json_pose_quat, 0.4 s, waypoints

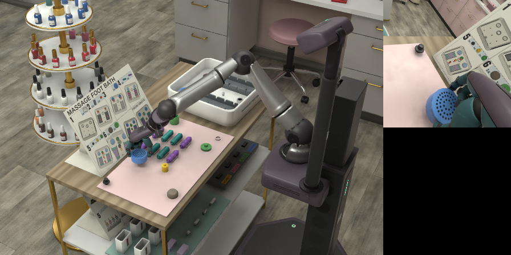R 599 326 57, 0 0 -100, 86 51 0, 39, tips 16 12 124, 15 88 126, 6 43 69, -10 40 61, -21 39 55. Base. Camera -449 1700 1474, 41 -69 -60, -86 -51 0
{"arm": {"position": [0.599, 0.326, 0.057], "rotation": [0.001, 0.497, 0.868, 0.001], "gripper": 0.039, "thumb": [0.016, 0.012, 0.124], "index": [0.015, 0.088, 0.126], "middle": [0.006, 0.043, 0.069], "ring": [-0.010, 0.040, 0.061], "little": [-0.021, 0.039, 0.055]}, "base": [0.000, 0.000, 0.000]}

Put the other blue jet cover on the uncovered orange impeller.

{"arm": {"position": [0.610, 0.231, 0.111], "rotation": [-0.002, 0.501, 0.866, -0.003], "gripper": 0.025, "thumb": [0.016, 0.026, 0.122], "index": [0.016, 0.072, 0.125], "middle": [0.006, 0.043, 0.064], "ring": [-0.009, 0.041, 0.057], "little": [-0.021, 0.040, 0.052]}}
